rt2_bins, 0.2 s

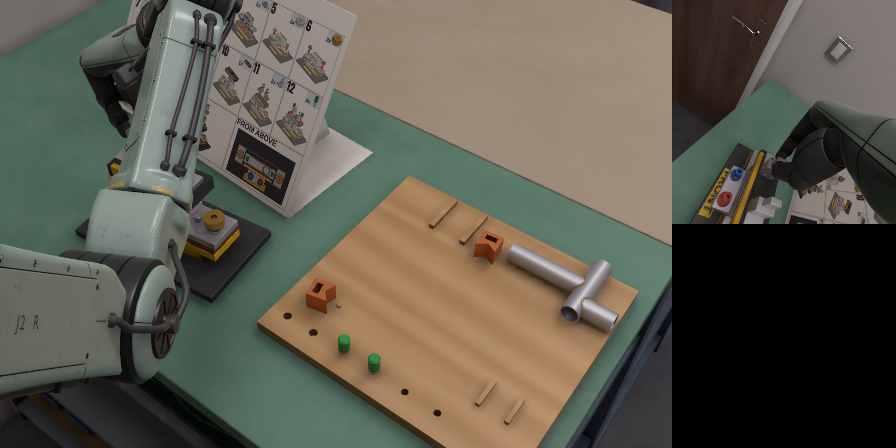R 635 250 192, -1 4 -100, 26 96 4, 0, tips 20 43 148, 22 64 150, 8 54 76, -14 51 67. Base. Camera 15 -265 819, 64 25 -73, 36 -93 -1

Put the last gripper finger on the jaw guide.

0 130 128 127 129 137 128 255 128 127 128 128 129 129 128 128 128 128 128 128 128 128 128
